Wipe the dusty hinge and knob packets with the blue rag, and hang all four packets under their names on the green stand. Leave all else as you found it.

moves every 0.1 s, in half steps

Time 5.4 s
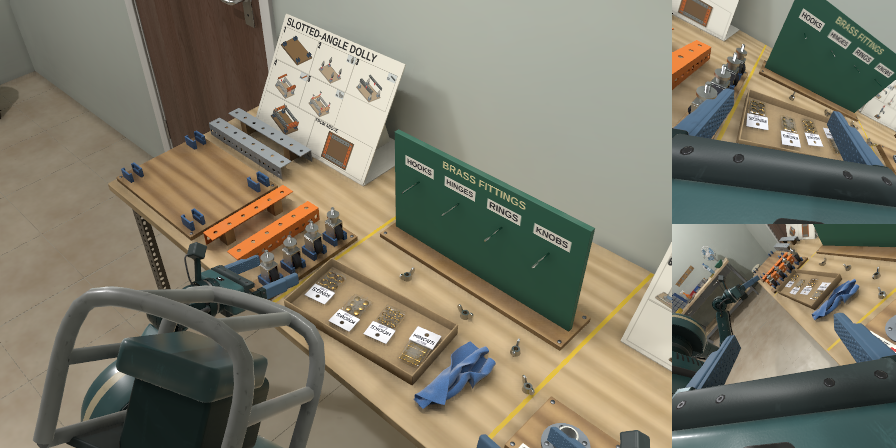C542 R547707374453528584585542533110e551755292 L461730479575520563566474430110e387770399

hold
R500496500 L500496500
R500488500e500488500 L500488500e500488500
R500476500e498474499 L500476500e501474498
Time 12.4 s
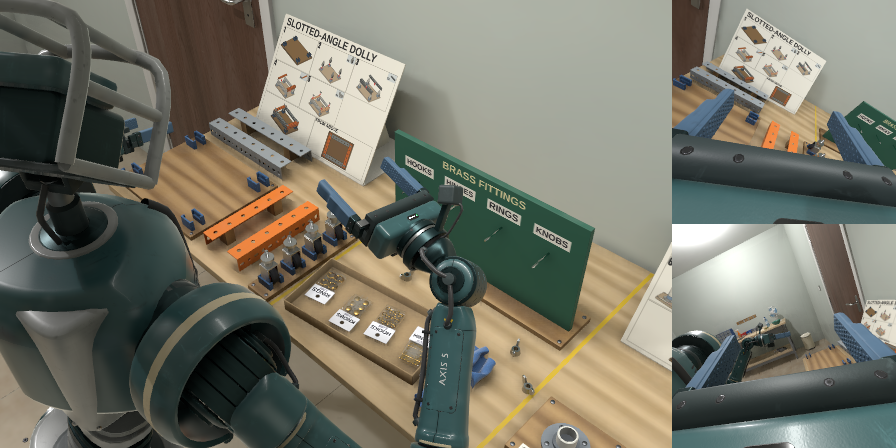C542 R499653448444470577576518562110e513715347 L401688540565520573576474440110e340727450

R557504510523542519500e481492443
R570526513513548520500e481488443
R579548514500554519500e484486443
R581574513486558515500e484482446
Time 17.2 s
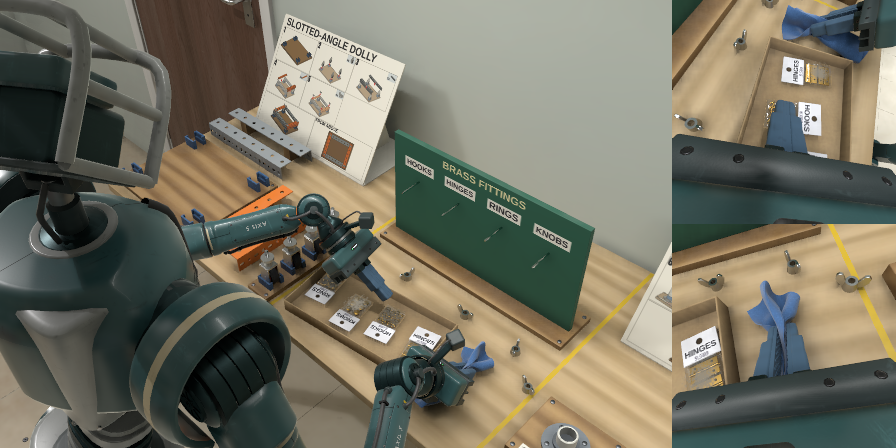C542 R544764444559562552566499425007e491727342 L512752478561564453439500421000e405721486

L500500500
hold
hold
hold
R500478500 L518506486
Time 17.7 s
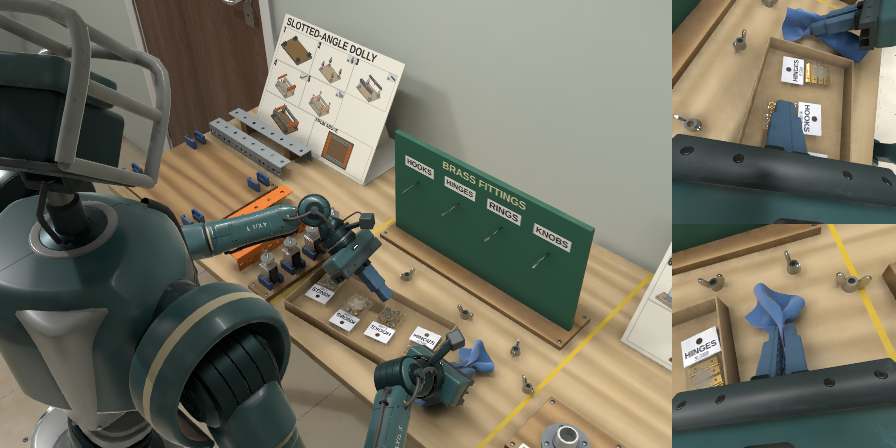C542 R544764444559562552566499425005e491727342 L512752478561564454439500420000e405721486

R497452501 L536512468
R487432506500494500500e515492495 L552514455
R467428515500488500500e515492498 L558518449
R439452526500480500500e510496499 L550524454
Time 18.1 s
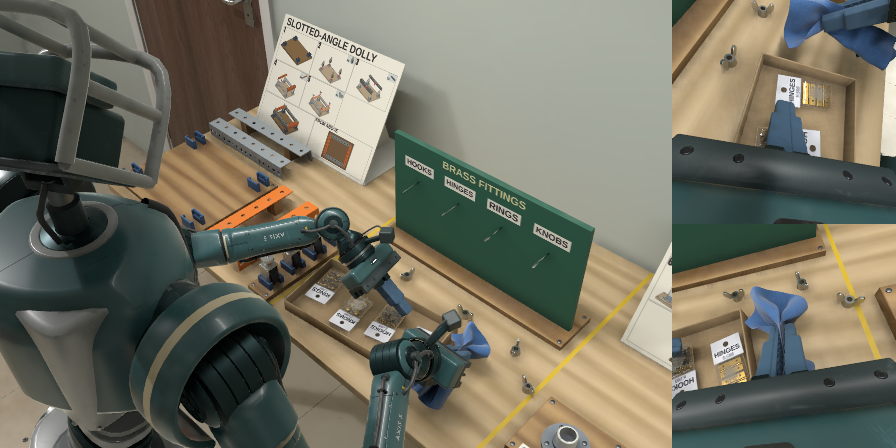C542 R541751445557562554569499428005e495726342 L522755469561564453439499420000e415720481

R417486535500472500500e498500499 L536532466
R411510537502470501500e490506501 L519534484
R419524532502474501500 L506532494
R445540520500482500500 L500522500
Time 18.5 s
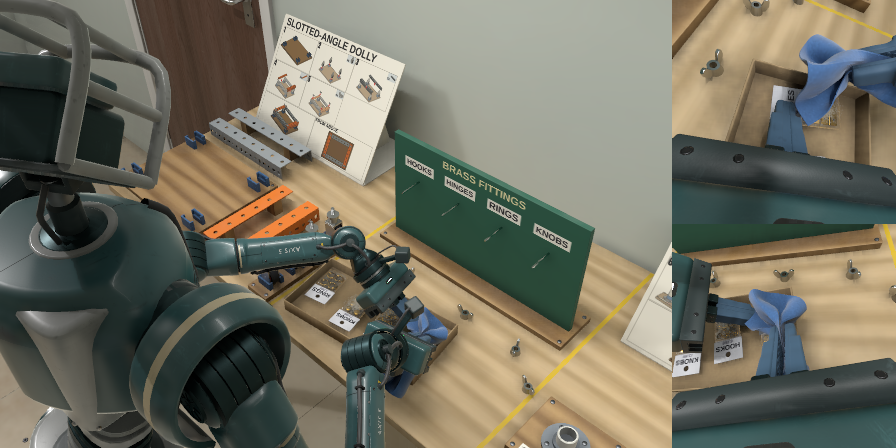C542 R523751452545562565582500443005e493727342 L527762465561564453439500420000e420719476

R473550509500490500500
R492550502 L499506502502500501500
R499542502
R500524500
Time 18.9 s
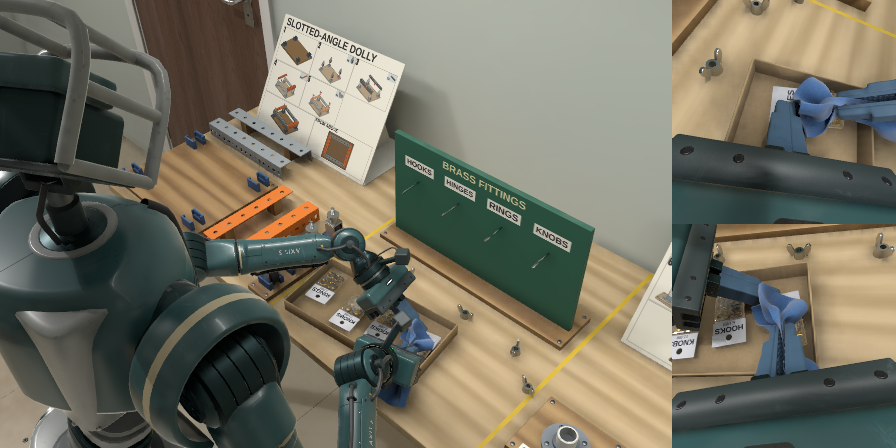C542 R520760454542561567585500447005e491728342 L527762465561564453439500420000e420719476

L497508501
hold
hold
hold
R510508511 L497508501
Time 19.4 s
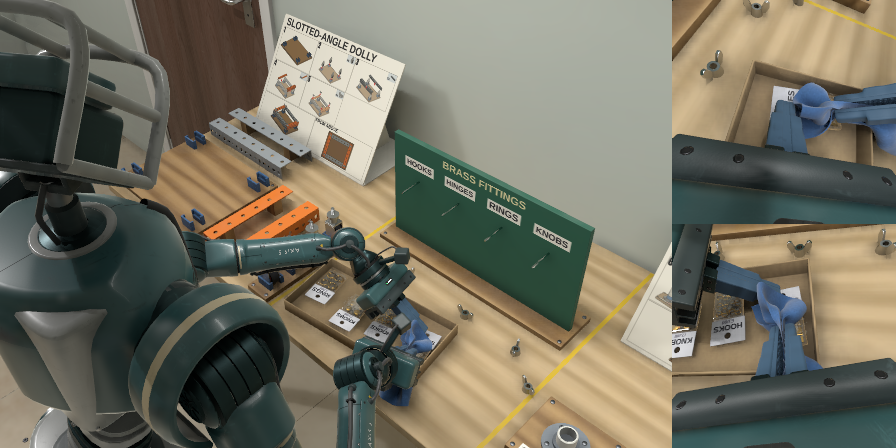C542 R520761454542561567585500447005e490728341 L527762465562564454440501420000e420719476

R517508522 L497506501
R521508527
R518508523e503504525
R505508503
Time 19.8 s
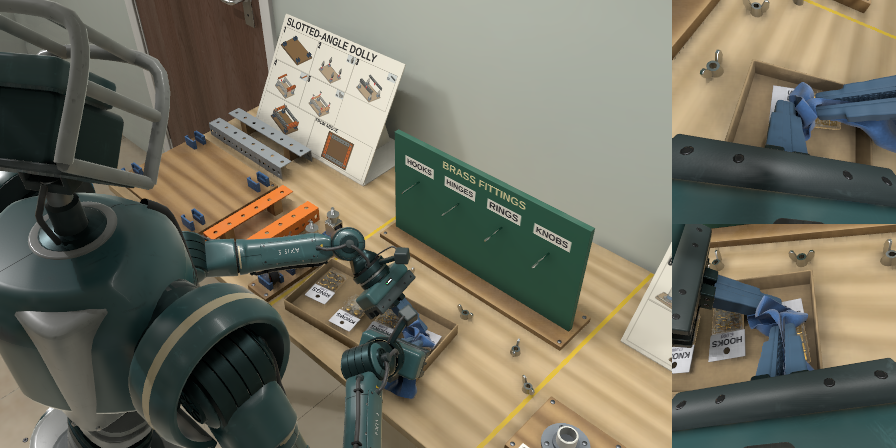C542 R523761459542561567585500447005e492728346 L527762465561564454440500420000e420719476

R492508483
R486508473
R485508474
R497508493
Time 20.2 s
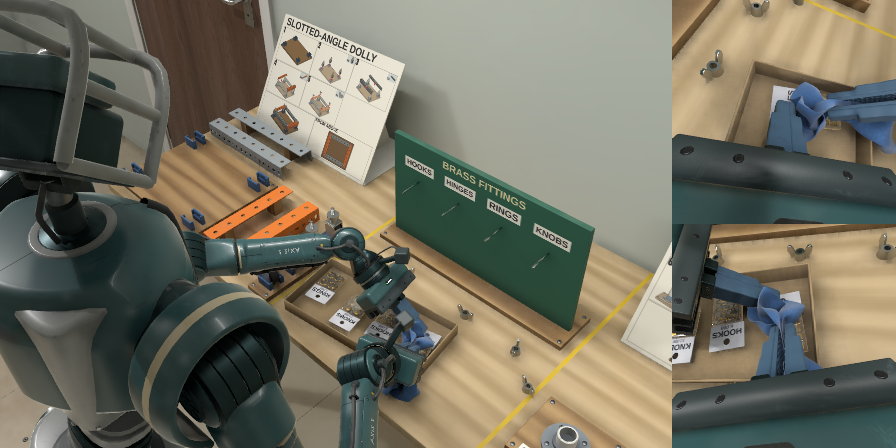C542 R520761455542561567585500447005e490728342 L527762465561564454440500420000e420719476

R510508514
R518508523
R517508522
R505508503
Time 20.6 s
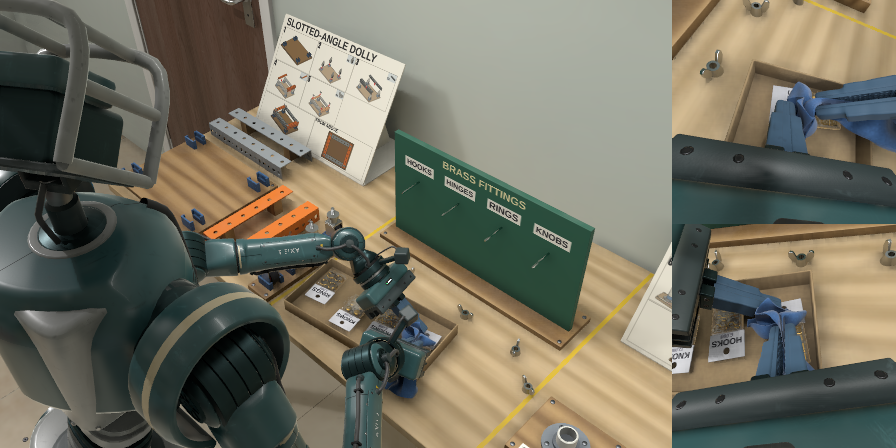C542 R523761459542561567585500447005e492728346 L527762465561564454440500420000e420719476

R492508483
R485508474
R485508474e485500479
R497508493
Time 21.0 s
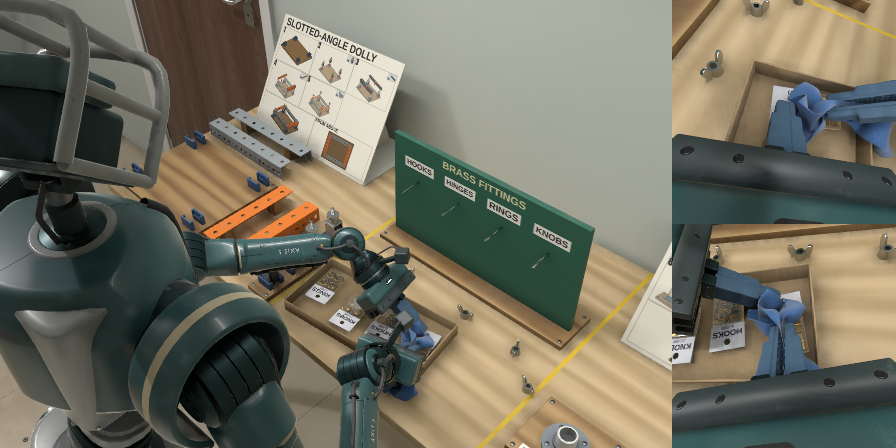C542 R520761455542561567585500447005e490728342 L527762465561564454439500420000e420719476

R509508512
R517508522
R517508522
R505508503
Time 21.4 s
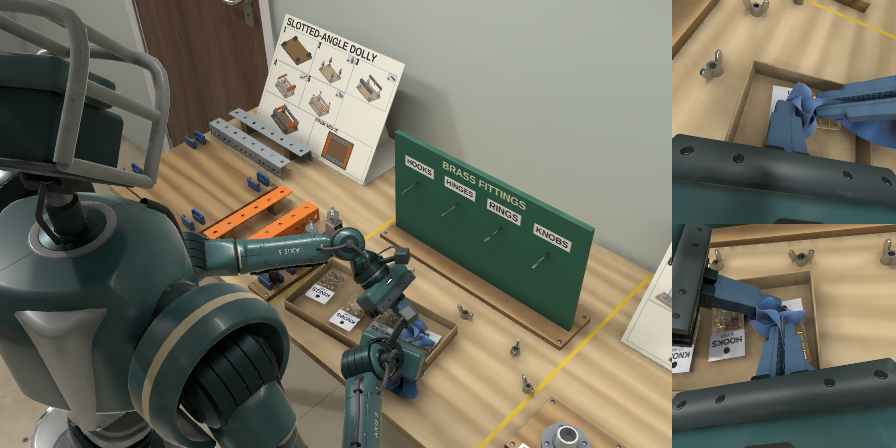C542 R523761459542561567585500447005e492728346 L527762465561564454439500420000e420719476

R493508484
R485508474
R485508474
R497508493
